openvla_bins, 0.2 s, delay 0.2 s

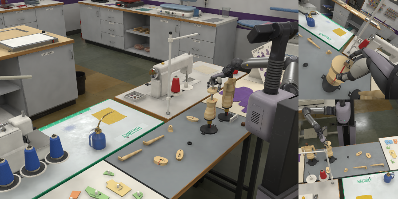R 380 -62 1876, -24 96 12, -75 -26 61, 37, tips 12 4 105, 13 69 105, 5 38 52, -9 36 47. Base. Camera 1795, 0 -90 -43

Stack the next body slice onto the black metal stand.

128 137 132 128 128 128 68 128 126 128 128 130 129 128 128 128 128 128 128 128 128 128
